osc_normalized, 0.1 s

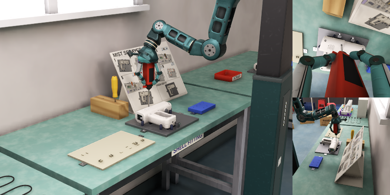R 427 65 190, 0 -2 -100, -41 -91 2, 38, tips 0 -22 150, 26 15 152, -25 15 151. Base. Camera -481 1586 674, 49 -82 -30, -86 -52 0

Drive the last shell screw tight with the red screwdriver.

[0.000, 0.000, 0.000, 0.000, 0.000, 0.000, 0.69, 0.000, 0.000, 0.000, 0.000, 0.000, 0.000, 0.000, 0.000, 0.000, 0.000, 0.000, 0.000]
